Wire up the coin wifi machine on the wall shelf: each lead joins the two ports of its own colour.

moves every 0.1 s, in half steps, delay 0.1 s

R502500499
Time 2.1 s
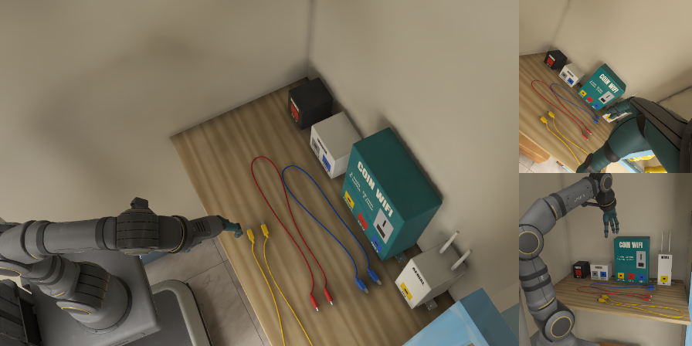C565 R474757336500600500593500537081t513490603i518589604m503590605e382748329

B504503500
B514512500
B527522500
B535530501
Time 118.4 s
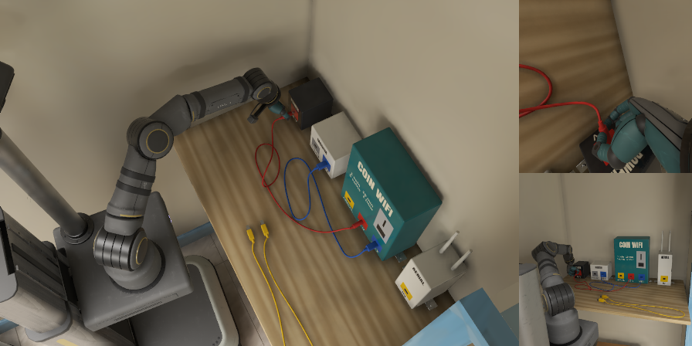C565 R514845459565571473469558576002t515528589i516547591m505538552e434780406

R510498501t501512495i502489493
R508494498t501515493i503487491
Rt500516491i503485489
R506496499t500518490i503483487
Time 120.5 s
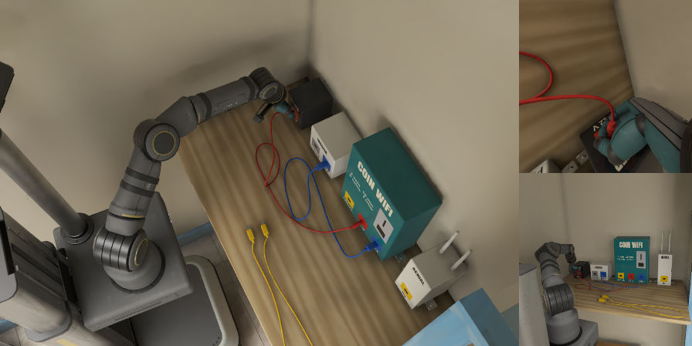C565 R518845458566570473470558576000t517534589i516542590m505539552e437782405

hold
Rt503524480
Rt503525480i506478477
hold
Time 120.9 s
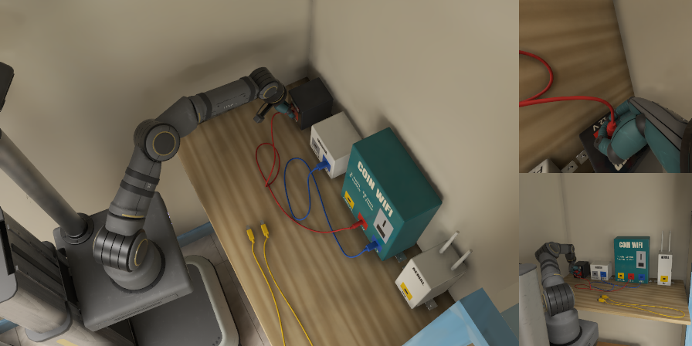C565 R518845458566570473470558576000t516535590i516542592m505538552e437782405

hold
R499494498t504525479
R495492496
R489490493i507477476
R481490490t501516489i503485488m500499502
R470492485t501515490i503486489e467476498
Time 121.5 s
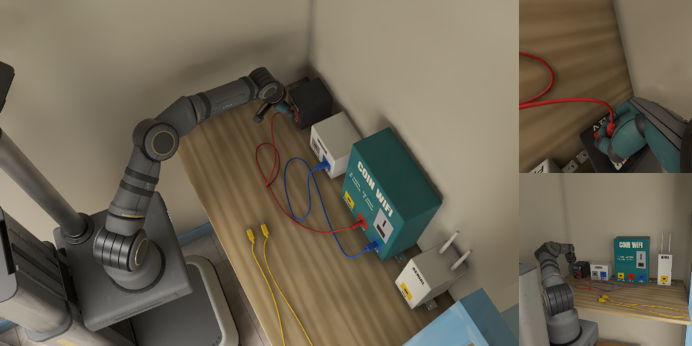C565 R517844458566570473470557576000t516535590i516542592m505538552e435780405

R472496484t501514491i503487490
Rt501513491i503488490
Rt500512492i502489491
R498500497t500511493i502490492
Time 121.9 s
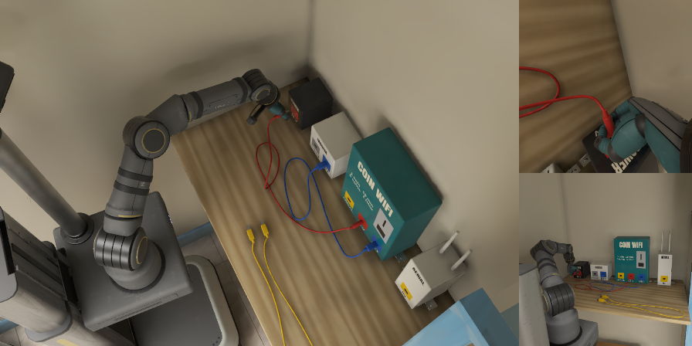C565 R513843456566570473470557576000t516535590i516542592m505538554e431777405

Rt501513492i503488491
Rm500500499
R501500497501500502500
R495500496503496505500
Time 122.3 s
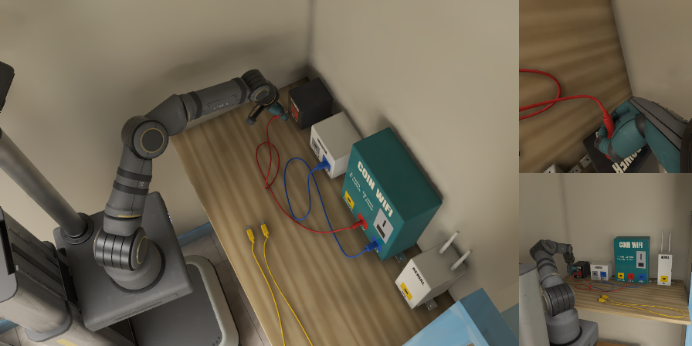C565 R513843456566570473470557576000t516535590i516542592m505538553e431777405

R491500492507490508500
R482502489514482513500
R477504488519474517500
R475506489523470519500
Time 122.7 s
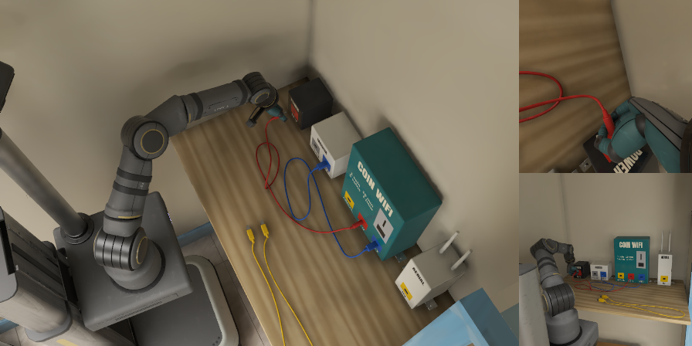C565 R511844455564573478465554576000t516535590i516542592m505538553e431775403

R475506493524468521500
R477506497524468521500
R480506498524468521500
R483508498524468521500
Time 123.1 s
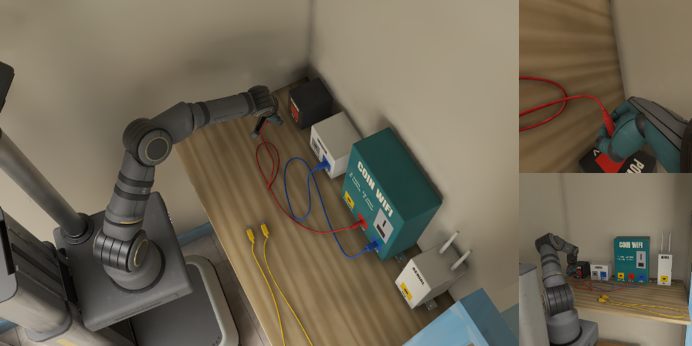C565 R507845455558581498447540575000t516535590i516542592m505538553e435769396

R484510500524468521500
R485512502524468521500
R484514504524468521500
R485514506525468523500
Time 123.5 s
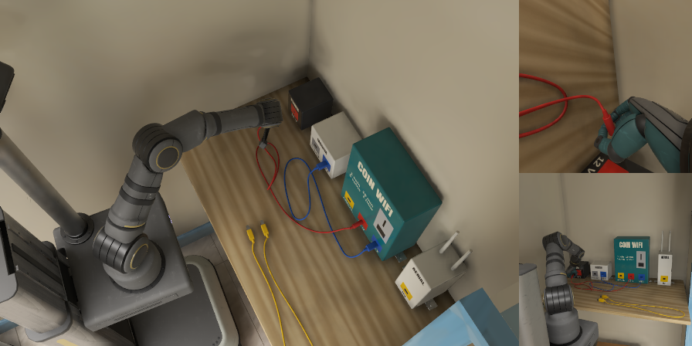C565 R503847456546587520429522567000t516535590i516542592m505538553e444769391

R485516506524468521500
R485520511523470519500
R485524513519474517500
R488526516514482513500e525538511
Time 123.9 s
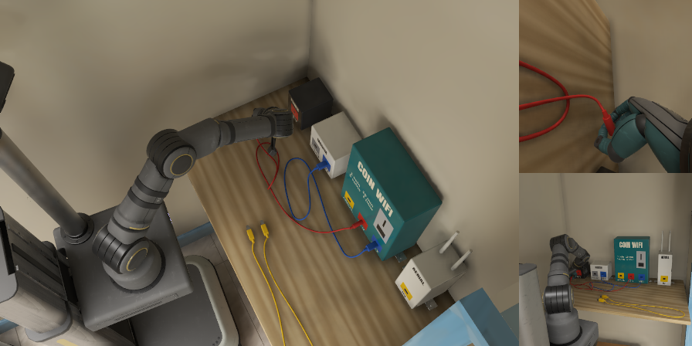C565 R500850458531587537417506555000t516535590i516542592m505538553e451773391

R491524517e514530513
R498518513
R499512510
R500506504
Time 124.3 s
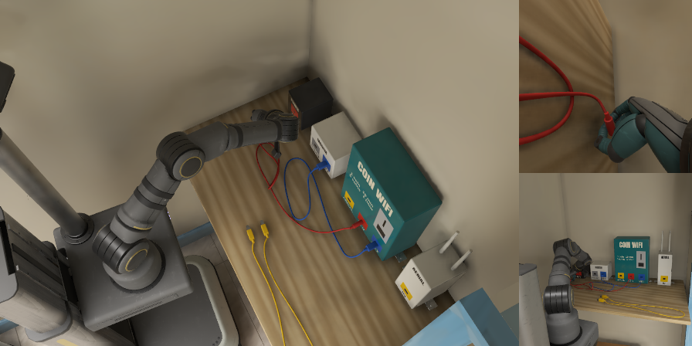C565 R499854461525587543413500550000t516535590i516542592m505538553e452777392

hold
hold
hold
Rt500511493i502490492m500500501
R502498499t499501497i500500496m500498503
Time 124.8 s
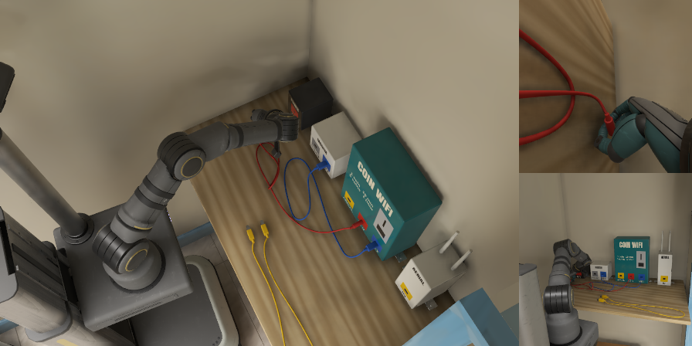C565 R499855461525587543413500550000t516535590i516542592m505538553e453778392

R502496499t498491501i498511499m500499505
Rt498486501i498514500m500500508
R501496497i499512501m500500508
Ri499508499m500501507
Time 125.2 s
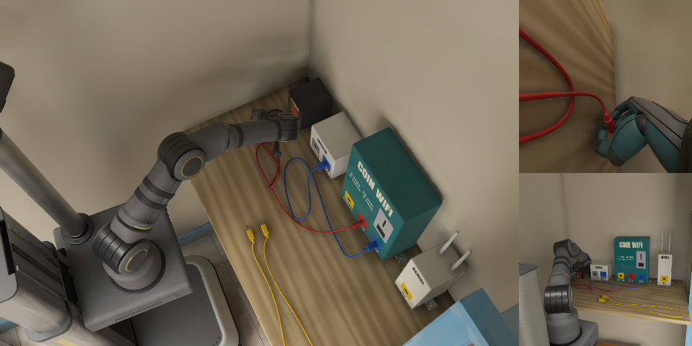C565 R499854461525587543413500550003t515529590i515552592m506536557e453778392

hold
Ri499500500m500500501
Ri500498501m500500499
Ri500498500
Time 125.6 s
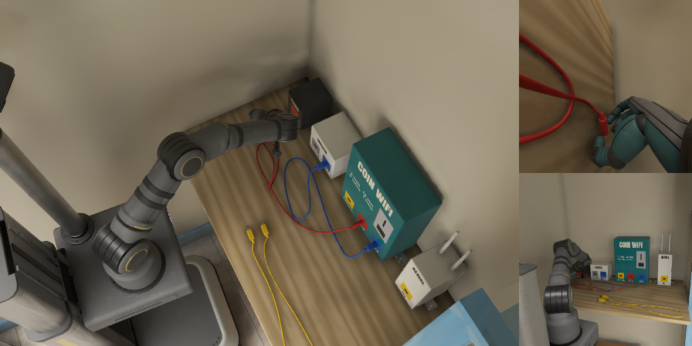C565 R499854461525587543414500550014t514522591i514559591m506537563e453778392

hold
Ri500499500
hold
hold
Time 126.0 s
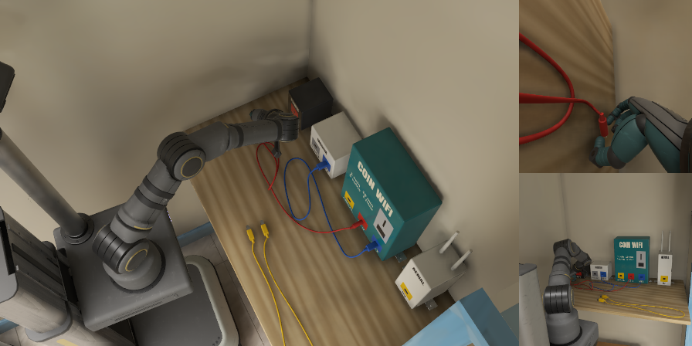C565 R499854461525587543414500550013t514521591i514557591m506537562e453778392

R499486498
R497474495
R496464493
R497462490
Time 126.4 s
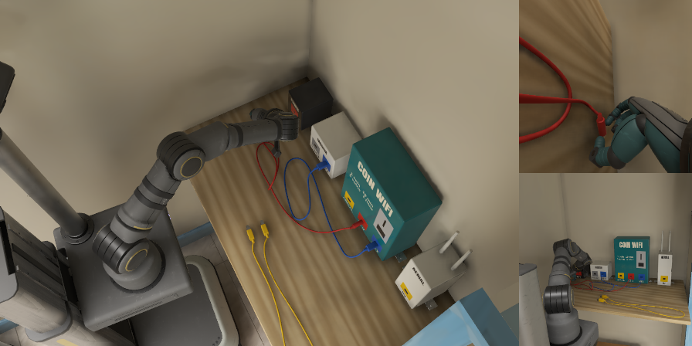C565 R499852461525587543414500550013t514521591i514557592m506537562e452776392

R498470492
R499482494
hold
hold
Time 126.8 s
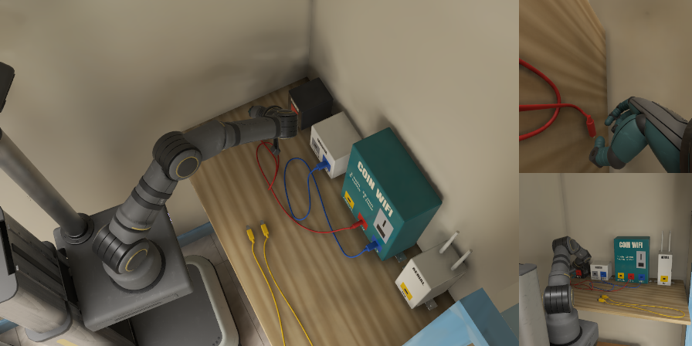C565 R498848460525587543414500550013t514521591i514557592m506537562e451774391

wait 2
Rt500498503i499503504
Rt500490510i498513511
Rt501477513i499525512
Rt501473509i500524507
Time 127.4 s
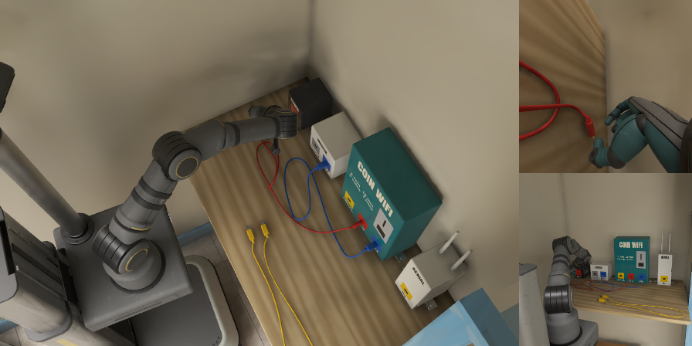C565 R498848460525587543414500550018t514518595i513562598m506537562e451774390

Rt499479503i501518501
Rt498489499
hold
hold
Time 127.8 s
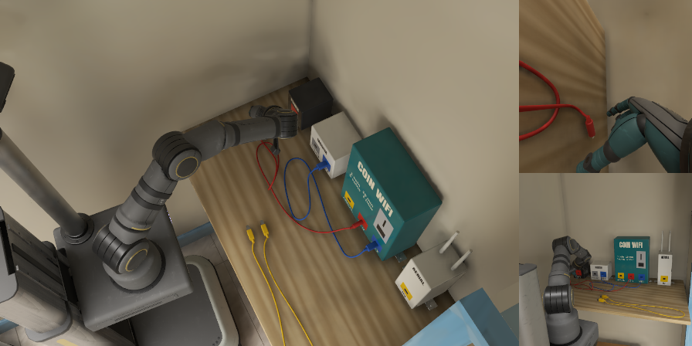C565 R498848460525587543414500550060t513490603i513589604m506537562e451774390

hold
Rt500499500
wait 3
R498498497501500497500t500505502i500490502
R497498495501500495500t500511501i500485501
R493496492502500492500t500511501i500485501
R491496489504500491500t500512500i500488500
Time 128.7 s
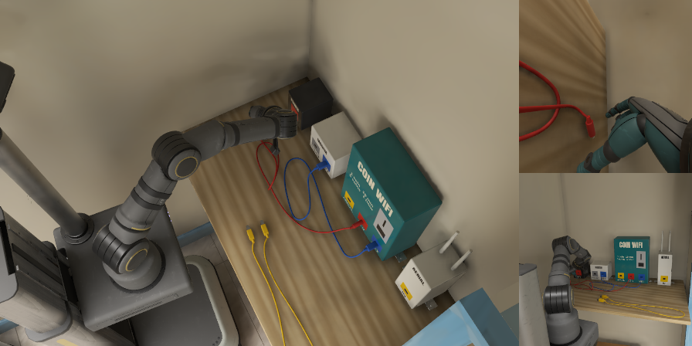C565 R498848460526586543414501550052t513494604i513580605m506537562e450773390

R491496489505500488500t500511500i500488500
R491496489506498487500t500512500i500488500
R491496489507498484500t500511500i500488500
R491496489507500484500t500509500i500495500
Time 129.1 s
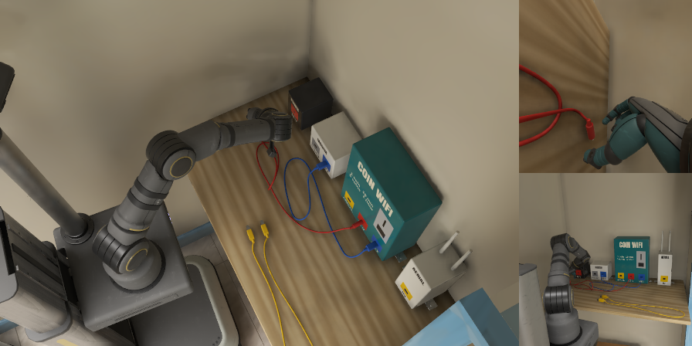C565 R497847458531584545414504550029t513508605i513564605m506537562e448769389

R490498487507500484500t500509500i500496500
R493498488506500487500t500502500i500494499
R492502486506500487500t501517495i502479493m500500498e500478472
R492502486506500487500t500503500i499500500m499500500e516478452
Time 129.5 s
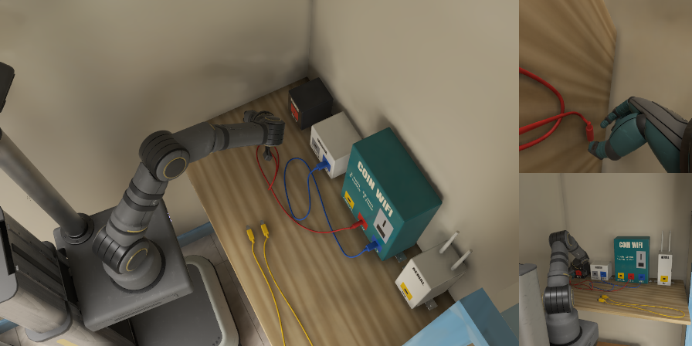C565 R495847457538578549414510550014t513519605i513554605m506537562e445765385

R489506485505500488500t500512497i501493498m500500499e537480428
R490502487505500485500t499496502i499511503m500500501e548486415
R493502492506500487500e550494418
R495500496506498487500i499508502e544502431
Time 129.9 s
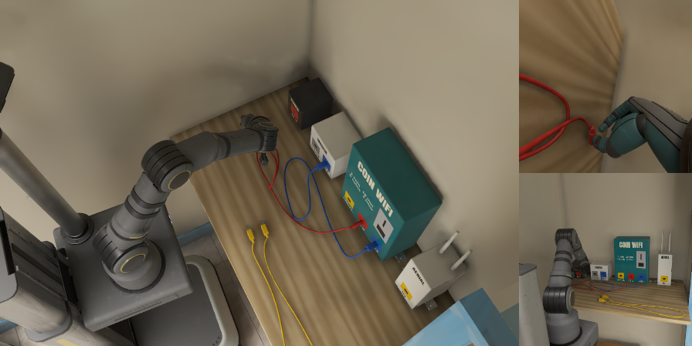C565 R494848455543575551415514551002t513528603i514549604m505537562e450762377

R497502499506498490500
R498506501t500499500
R499508503e515510487
R501512502
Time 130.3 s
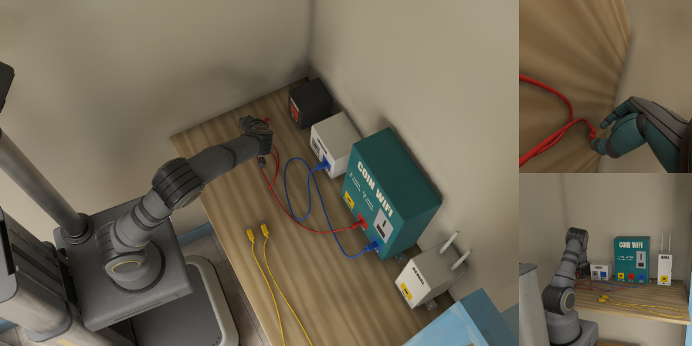C565 R494848454547570553416518551011t512523605i513556605m505537562e455763369

R501512502
R502512499
R500508500
hold
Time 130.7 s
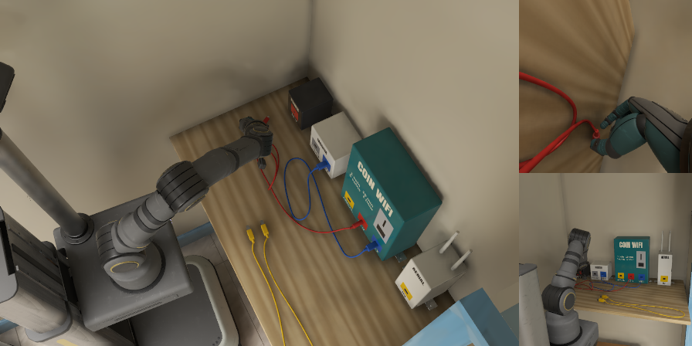C565 R494850455547570553416518551011t512522605i513556605m505537562e457764368

hold
hold
R502502499t500503500i500497500
R502504499t500506500i500494500
hold
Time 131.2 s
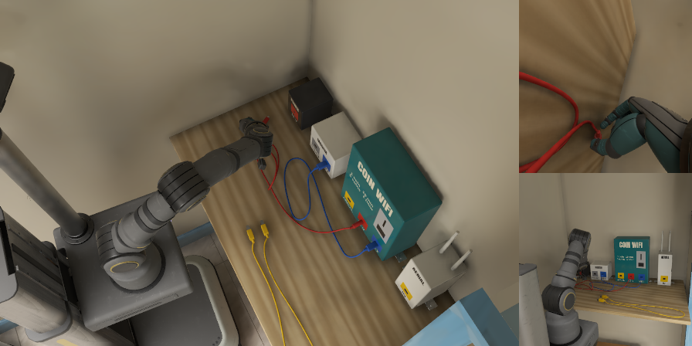C565 R494851455547570553416518551011t513523605i513556606m505537562e458765368

R502502499t500505500i500494500
Rt500505500i501494500
Rt500505500i501494500
Rt500505500i501493499
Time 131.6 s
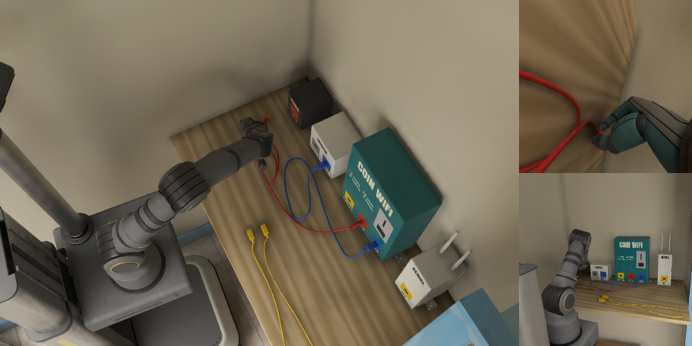C565 R494852455547570553416518551000t513530605i513548606m505537562e458765368

Rt501503498i501495498
Rt501507497i501492497m500500498
Rt502512495i502489495m500500497
Rt501512496
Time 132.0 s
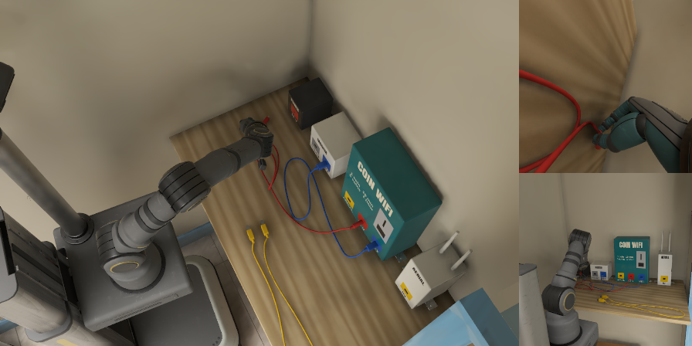C565 R494852455547570553416518551000t513530605i514546606m505537562e458765368

Ri502489495m500500497
hold
Rt501512496i502488496m500500497
hold
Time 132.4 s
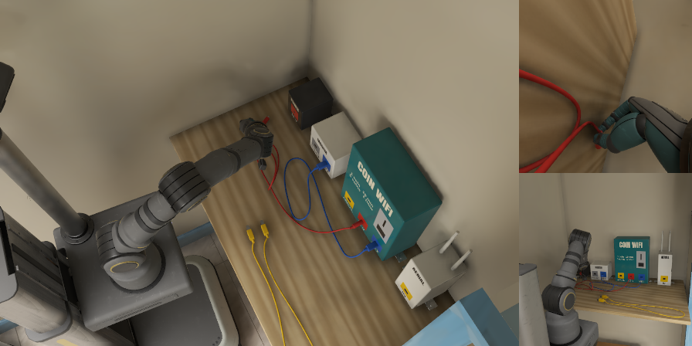C565 R494852455547570553416518551000t512531604i514545605m505537558e458765368

Ri502489496m500500498e505502493
R501498497t501507498i500494497m500500501
R501496497t501499500i499502499m500500504
Rt501494500i499507500m500500506
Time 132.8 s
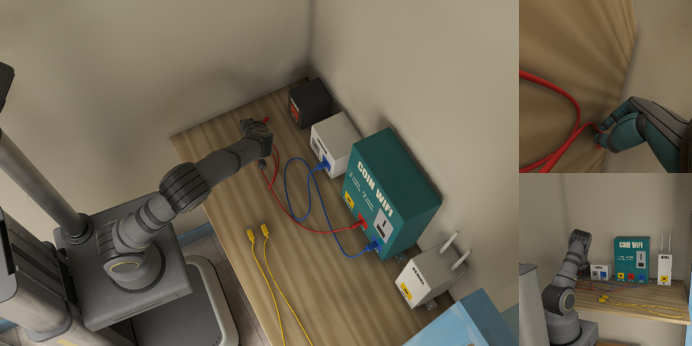C565 R494852455547570553416518551000t512532604i514546605m505537556e458765367

Rt501494500i499507500
Rt500495500i499506500
Rt500498500i499502500
hold
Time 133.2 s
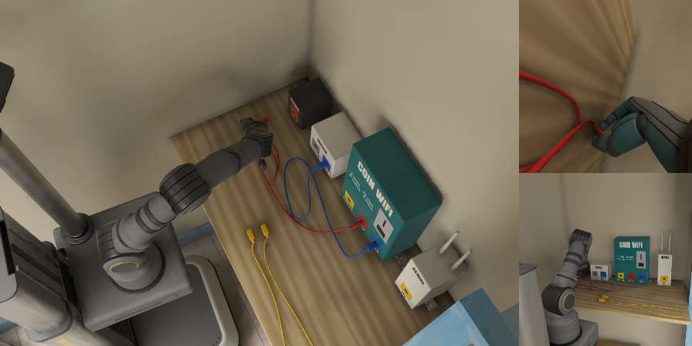C565 R494851455547570553416518551006t513526604i513553605m505537562e458765367

hold
Rt500503500i500497500
Rt500504500i501496500e508504493
Rt500504500i501495500
Rt500504500i501495500
Rt500504500i500495500
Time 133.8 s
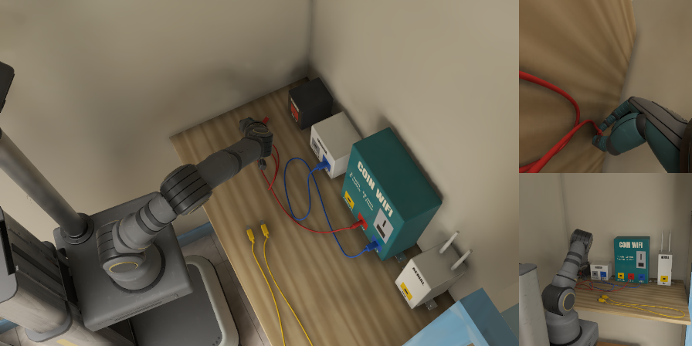C565 R494851455547570553416518551002t513529604i513549605m505537562e459766366

Ri500495500
Rt500503499i500496498
Rt501507497i502492496m500500498
Rt501512496i502489495m500500497
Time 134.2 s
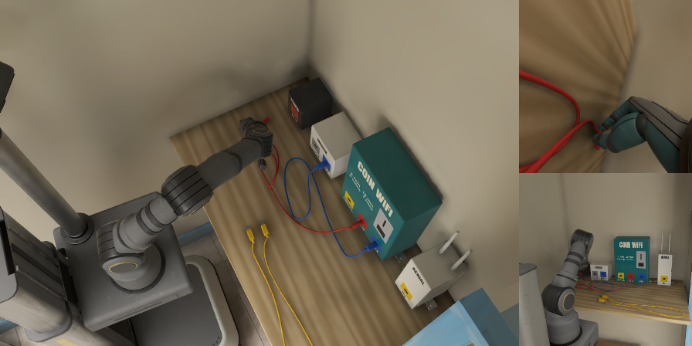C565 R494851455547570553416518551000t513530605i513546606m505537562e459766366

Rt501513496i502488496
Rt501512496i502488496m500500497
hold
Rm500500497
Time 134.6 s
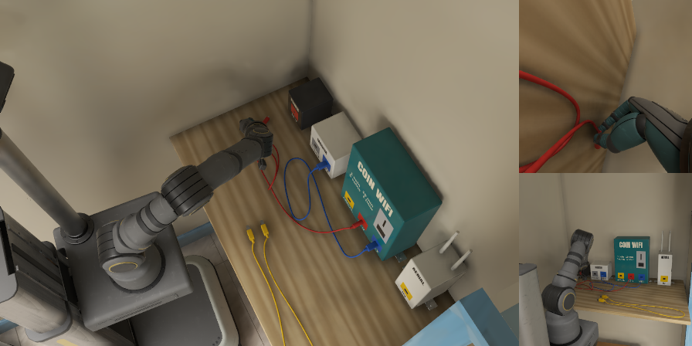C565 R494851455547570553416518551000t512531604i514546606m505537559e459766366

hold
hold
R502490499499502498500t502514495i502485494m500500498
R503482501498506497500t503520492i503480490m500500498e492490493
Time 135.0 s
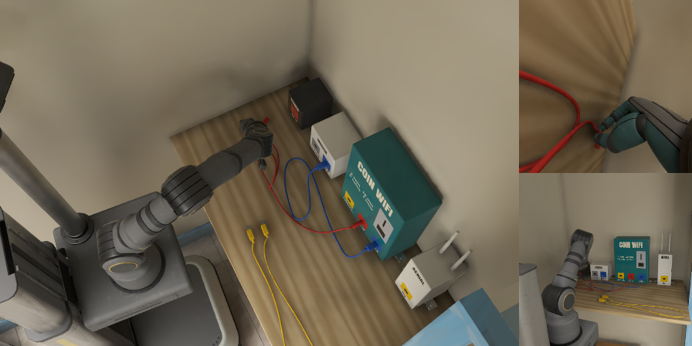C565 R494851455547570553416518551000t512531604i515546606m506537556e459766366

R502474503493514488500t503521491i502479489m500500498e479480496
R503470505491524480500m500501498e464470502
R504472507487532473500e452464516
R505476509486536471500
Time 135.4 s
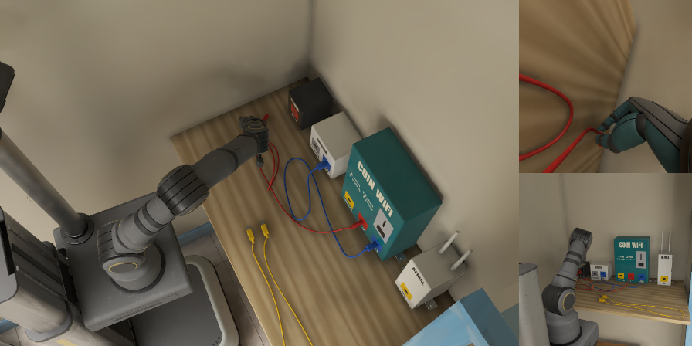C565 R495848455554569548420524555000t509533604i514545605m506537554e457763365

R509480511485538470500
R511482512485536470500
R515484514485536470500
R518484515488536470500
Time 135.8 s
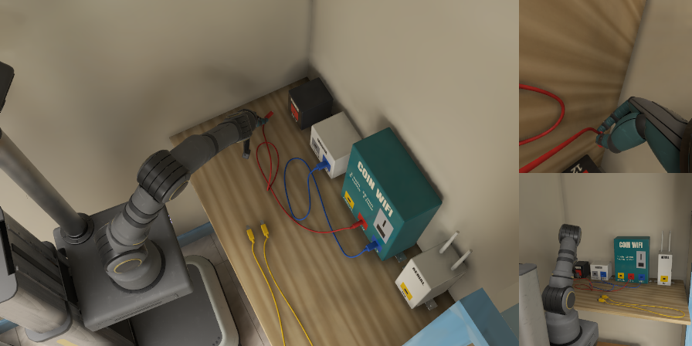C565 R496845456572562530437541566000t509533604i514545605m506538553e446758372

R518486515489534472500
R520488514491528475500
R518490511494520481500
R517494509495514487500
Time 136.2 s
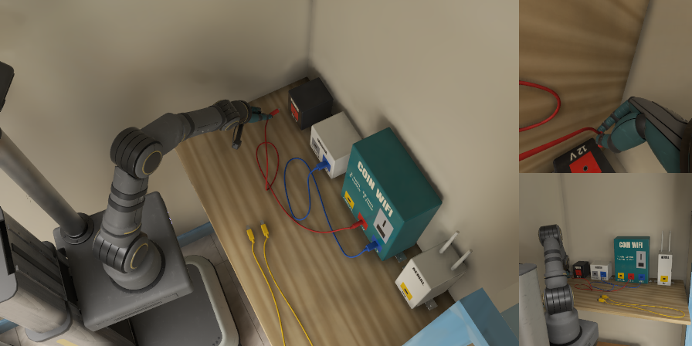C565 R499843458584552512457553573000t509533604i514545605m506538553e431758386

hold
R506500503
R504500500
hold
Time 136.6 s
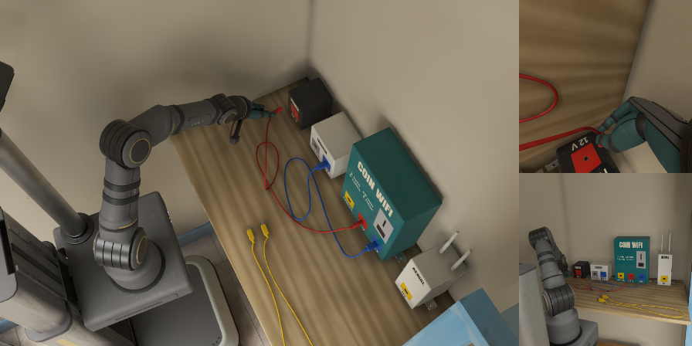C565 R501843459588547505465557574000t509533604i514545605m506538553e426760391

hold
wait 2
R506500494t506517493i504482491
R510500490t505515494i503484493
R513500483t505514495i503485494
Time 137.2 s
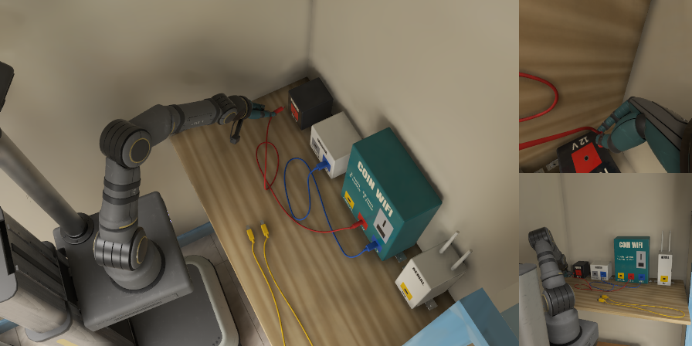C565 R502843459588547505465557574000t509533604i514545605m506538553e426761391

R516500479t505511497i502488496
R518502478t504506498i501492497
R519502480
R513502486t504506499i501494498m500499501
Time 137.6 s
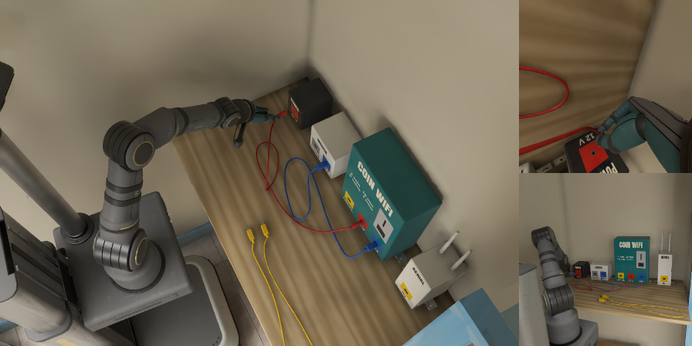C565 R504843456588547505465557574000t509531604i514545606m506538553e428760390

R508500491
Rm500499502
hold
hold
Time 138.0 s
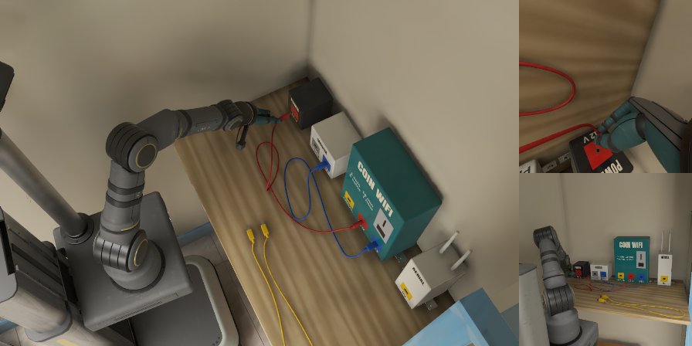C565 R505843455588547505465557574000t511531605i514546606m506537554e430759389

R508498498
R512498498
R515498498
R514498501
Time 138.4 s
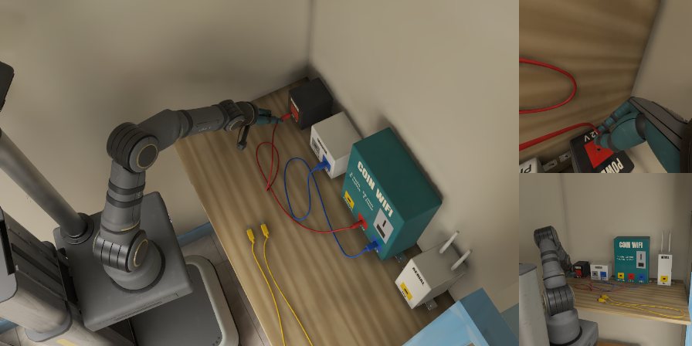C565 R507843455588547505465557574000t511531605i514546606m506537555e430759388

R514498504
R511498503
R511500503
R508500502
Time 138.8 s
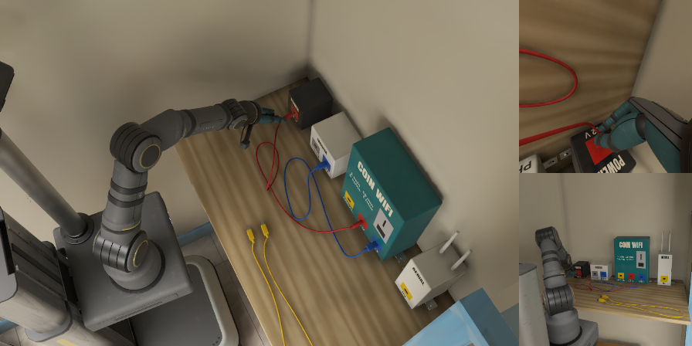C565 R508843455588547505465557574000t511531605i514546606m506537555e432760389

R508500502
R506500503t501508497i501492497
R506500503t502510497i502490497
Ri502490496m500501499
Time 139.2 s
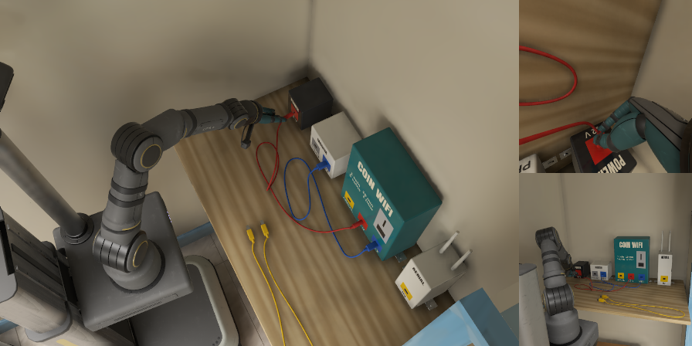C565 R509843456588548505464557574000t512530605i514545606m506537555e432761389

Rt502512496i502489496m500501498
Rt501513495i501488495
Rt501513496
hold
